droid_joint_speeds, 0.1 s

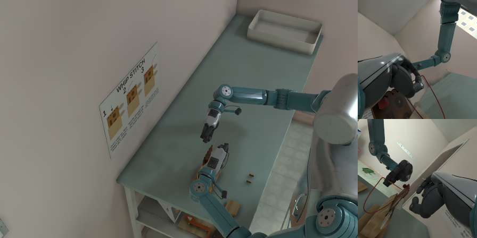R joints 46 40 -32 91 113 -62 -63, 517 -129 184, 11 58 -81, 14 80 59, 5, tips 18 33 106, 18 62 108, 6 43 74. L joints 43 6 -41 74 121 -63 -83, 433 -121 169, -19 -85 -49, 7 49 -87, 0, tips 18 -39 106, 19 -51 108, 7 -44 63. Torso joints 282. Base. Camera 351 828 1339, 19 -66 -72, -96 -27 0

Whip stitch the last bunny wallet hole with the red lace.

[-0.29, -0.20, 0.30, -0.27, 0.42, -0.09, -0.54, 0.95, 0.000, 0.000, 0.000, 0.000, 0.000, 0.000, 0.000, 0.000, 0.000, 0.00, 0.00, 0.00, 0.00, 0.00, 0.00, 0.00, 1.00, 0.000, 0.000, 0.000, 0.000, 0.000, 0.000, 0.000, 0.000, 0.000, 0.000, 0.000, 0.000, 0.00]
